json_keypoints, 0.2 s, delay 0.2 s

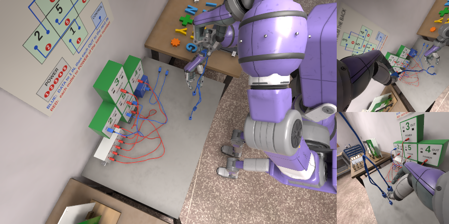R 454 -99 264, -38 63 -67, 86 52 0, 15, tips 15 26 125, 15 69 125, 6 44 74, -10 40 66. L 450 -6 635, -4 38 -93, -92 35 18, 0, tips 15 -37 124, 16 -60 125, 7 -45 63, -11 -43 55. Base. Camera 445 364 1094, 11 -34 -93, -96 -28 -1
{"right": {"points": [500.0, -175.3, 344.5, 439.0, -108.3, 263.9, 469.3, -90.0, 264.0], "thumb": [14.9, 26.0, 124.6], "index": [14.9, 69.3, 125.5], "middle": [6.3, 43.6, 74.1], "ring": [-9.9, 40.2, 66.0]}, "left": {"points": [454.5, -51.2, 746.1, 440.9, -2.5, 636.8, 459.4, -9.5, 633.3], "thumb": [14.9, -37.0, 124.2], "index": [15.6, -59.6, 125.4], "middle": [6.6, -44.5, 62.7], "ring": [-10.7, -42.8, 55.5]}, "base": [0.0, 0.0, 0.000]}

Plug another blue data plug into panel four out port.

{"right": {"points": [500.0, -175.3, 344.5, 438.8, -108.4, 263.9, 469.4, -89.9, 264.0], "thumb": [14.9, 26.0, 124.7], "index": [14.7, 69.2, 125.4], "middle": [6.2, 43.7, 74.2], "ring": [-9.9, 39.9, 66.2]}, "left": {"points": [454.2, -51.3, 746.4, 440.6, -2.7, 637.1, 459.1, -9.6, 633.6], "thumb": [15.6, -44.9, 122.0], "index": [17.5, -50.6, 122.2], "middle": [6.6, -44.6, 62.7], "ring": [-10.7, -42.4, 55.7]}, "base": [0.3, 0.1, 0.000]}
